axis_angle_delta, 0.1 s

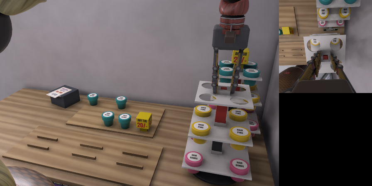R 586 -410 313, 0 0 -100, 15 -99 0, 35. Base. Camera -122 -487 618, 80 42 -43, 45 -89 -4

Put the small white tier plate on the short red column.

position: 0.0 0.0 -0.6; rotation: -0.58 -0.81 0.06 0.1; gripper: 2.6
base: 0.0 0.0 0.0
